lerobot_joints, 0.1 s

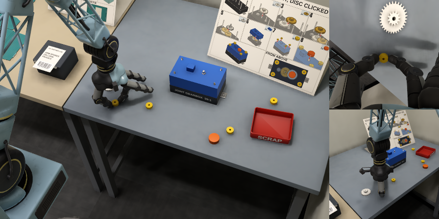R joints 6 32 -1 129 1 19 32, 545 -60 24, -1 0 -100, 76 -64 0, 21, tips 0 -24 176, 30 126 156, 0 20 178, -30 126 155. Torso joints 484. Base. Camera -259 -683 1291, 52 28 -80, 39 -92 -6
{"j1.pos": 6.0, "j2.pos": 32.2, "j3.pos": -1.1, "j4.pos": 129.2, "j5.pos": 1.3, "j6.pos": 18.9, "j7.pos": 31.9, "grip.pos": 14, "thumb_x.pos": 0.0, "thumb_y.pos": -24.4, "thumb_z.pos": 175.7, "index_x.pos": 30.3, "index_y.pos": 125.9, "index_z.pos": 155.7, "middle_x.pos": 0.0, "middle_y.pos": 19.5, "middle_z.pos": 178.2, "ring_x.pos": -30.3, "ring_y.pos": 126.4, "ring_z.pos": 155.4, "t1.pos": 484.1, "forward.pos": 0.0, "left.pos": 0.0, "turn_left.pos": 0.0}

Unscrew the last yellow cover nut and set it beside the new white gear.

{"j1.pos": 6.0, "j2.pos": 32.3, "j3.pos": -1.1, "j4.pos": 129.2, "j5.pos": 1.3, "j6.pos": 18.8, "j7.pos": 31.9, "grip.pos": 15, "thumb_x.pos": 0.0, "thumb_y.pos": -26.0, "thumb_z.pos": 175.6, "index_x.pos": 30.3, "index_y.pos": 125.9, "index_z.pos": 155.8, "middle_x.pos": 0.0, "middle_y.pos": 21.2, "middle_z.pos": 178.0, "ring_x.pos": -30.3, "ring_y.pos": 125.8, "ring_z.pos": 155.1, "t1.pos": 483.9, "forward.pos": 0.1, "left.pos": -0.1, "turn_left.pos": 0.0}
